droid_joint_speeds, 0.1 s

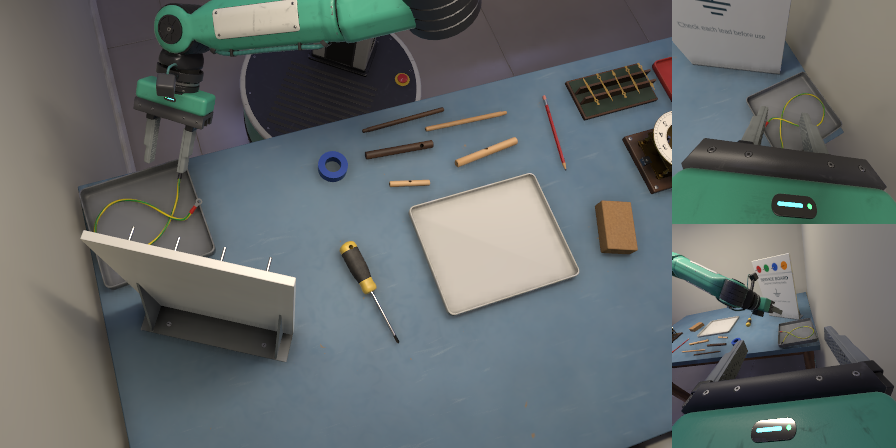R joints -15 23 43 126 -82 74 -46, 438 -403 304, 74 65 -18, 66 -75 -4, 110. L joints 86 -1 -113 80 -140 69 103, 693 -104 172, 72 2 -69, 2 -100 0, 45. Torso joints 739. Camera 1024 225 1039, -34 -4 -94, -31 95 7

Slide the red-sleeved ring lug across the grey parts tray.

[0.00, 0.00, 0.00, 0.00, 0.00, 0.00, 0.00, 0.00, -0.08, 0.19, -0.10, -0.07, 0.07, -0.69, -0.64, 0.78, 0.000]
